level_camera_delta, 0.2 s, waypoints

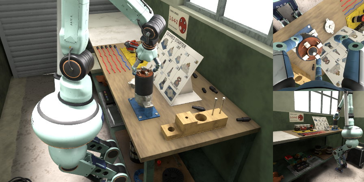R 32 495 967, -13 89 45, 69 -24 68, 97, tips 0 -57 146, 48 28 147, -49 29 147. Base. Camera 1509, 0 55 84, 100 0 0

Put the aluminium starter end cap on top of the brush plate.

R500474506500500500487t500508500i493495500m507496500 B501500500
